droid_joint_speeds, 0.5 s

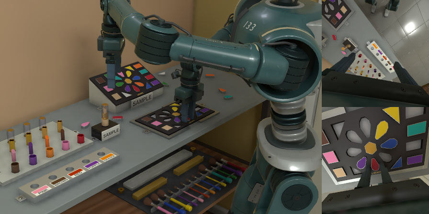R joints 9 71 -45 131 -129 78 92, 263 -289 862, 0 0 -100, -61 -79 0, 27. L joints 102 14 -92 82 -79 92 -112, 481 17 1125, 0 0 -100, 0 100 0, 110. Torso joints 479. Base. Camera 283 1395 1672, 4 -91 -42, -100 -6 3

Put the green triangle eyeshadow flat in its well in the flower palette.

[-0.06, 0.39, 0.14, -0.02, 0.31, -0.27, -0.08, 0.71, 0.00, 0.00, 0.00, 0.00, 0.00, 0.00, 0.00, 0.00, 0.000, 0.000, 0.000, 0.000]
